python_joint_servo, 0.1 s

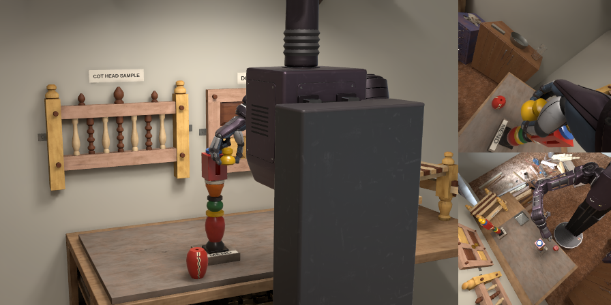R joints 75 40 -70 92 97 -68 -32, 515 -67 317, 0 0 -100, 19 98 0, 35, tips 13 17 104, 20 65 105, 5 65 105, -8 36 47, -18 35 42. Torso joints 860. Base. Camera -898 576 631, 89 -41 -19, -42 -91 0
arm.servo_j([1.302, 0.696, -1.215, 1.608, 1.696, -1.193, -0.556])
arm.gripper.move(0.035)
arm.move_thumb(0.013, 0.017, 0.104)
arm.move_index(0.020, 0.065, 0.105)
arm.move_middle(0.005, 0.065, 0.105)
arm.move_ring(-0.008, 0.036, 0.047)
arm.move_little(-0.018, 0.035, 0.042)
torso.move(0.860)
base.move(0.000, 0.000, 0.000)

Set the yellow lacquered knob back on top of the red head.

arm.servo_j([1.479, 0.589, -1.305, 1.340, 1.882, -1.277, -0.762])
arm.gripper.move(0.021)
arm.move_thumb(0.013, 0.032, 0.101)
arm.move_index(0.020, 0.060, 0.104)
arm.move_middle(0.005, 0.056, 0.103)
arm.move_ring(-0.009, 0.036, 0.046)
torso.move(0.859)
